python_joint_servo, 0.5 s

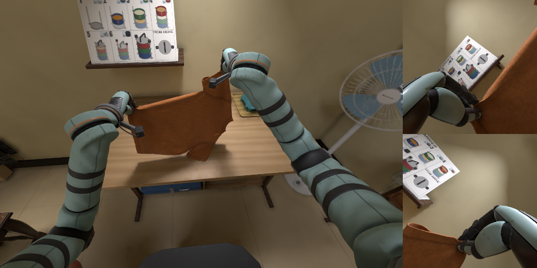R joints 58 27 -21 106 31 -95 68, 627 -132 1189, 64 0 -77, 77 0 64, 0, tips 14 32 105, 18 41 105, 4 40 106. L joints 33 17 -9 128 26 -97 53, 540 180 1110, 62 0 -79, -79 0 -62, 0, tips 12 -32 104, 19 -43 106, 2 -42 106. Torso joints 286. Base. Head -5 42. Camera 119 -8 1415, 68 -7 -73, -9 -100 1
right.servo_j([1.012, 0.476, -0.359, 1.853, 0.543, -1.651, 1.187])
right.gripper.move(0.000)
right.move_thumb(0.014, 0.032, 0.105)
right.move_index(0.018, 0.041, 0.105)
right.move_middle(0.004, 0.040, 0.106)
left.servo_j([0.579, 0.299, -0.153, 2.230, 0.453, -1.687, 0.921])
left.gripper.move(0.000)
left.move_thumb(0.012, -0.032, 0.104)
left.move_index(0.019, -0.043, 0.106)
left.move_middle(0.002, -0.042, 0.106)
torso.move(0.286)
base.move(0.000, 0.000, 0.000)
head.move(-0.088, 0.733)

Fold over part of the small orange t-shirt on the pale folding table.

right.move_thumb(0.014, 0.045, 0.100)
right.move_index(0.017, 0.035, 0.103)
right.move_middle(0.004, 0.034, 0.103)
left.servo_j([0.519, 0.318, -0.190, 2.195, 0.378, -1.565, 0.913])
left.move_thumb(0.015, -0.053, 0.096)
left.move_index(0.016, -0.027, 0.098)
left.move_middle(0.004, -0.034, 0.101)
